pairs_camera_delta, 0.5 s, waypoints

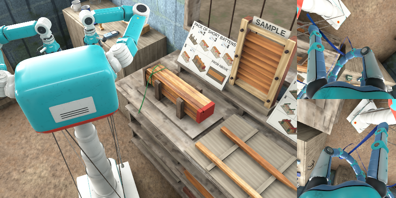R -304 -266 1527, 6 70 71, -95 26 -17, 0, tips 0 -4 111, 87 0 116, 0 7 111, -79 0 120. L -513 -215 1492, 6 70 72, -95 25 -16, 0, tips 0 6 110, 82 0 119, 0 -5 109, -82 0 119. Base. Camera 2093, -6 -70 -71

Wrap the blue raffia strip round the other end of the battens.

R: position x=+0 y=+1 z=-1 rotation rx=+0.1 ry=+0.0 rz=+0.0 grip=+1 thumb thumb_x=+0 thumb_y=+3 thumb_z=-2 index index_x=+0 index_y=+0 index_z=+0 middle middle_x=+0 middle_y=-5 middle_z=-3 ring ring_x=+0 ring_y=+0 ring_z=+0 | L: position x=+0 y=+1 z=-1 rotation rx=+0.1 ry=+0.0 rz=+0.0 thumb thumb_x=+0 thumb_y=-2 thumb_z=-1 index index_x=+4 index_y=+0 index_z=-3 middle middle_x=+0 middle_y=+2 middle_z=-1 ring ring_x=-4 ring_y=+0 ring_z=-3 | base forward=-142 left=+0 turn_left=+0.0
